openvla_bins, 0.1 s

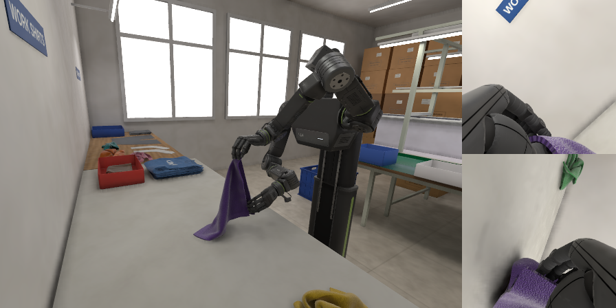R 88 220 928, -86 42 30, -22 23 -95, 46, tips 12 10 105, 18 68 105, 3 69 105, -11 69 102, -23 71 92. L 20 12 828, -48 87 -15, 70 48 53, 0, tips 13 -35 103, 17 -47 105, 3 -48 104, -10 -43 102, -23 -45 92. Base. Camera 514, 3 -97 -24

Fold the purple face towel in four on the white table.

128 128 128 128 128 128 146 128 128 128 128 128 128 128 128 128 128 128 128 128 128 128 128 128 128 128 128 128 0 128 128 128 128 128 128 128 128 128 128 128 128 128 128 128 128 128 128
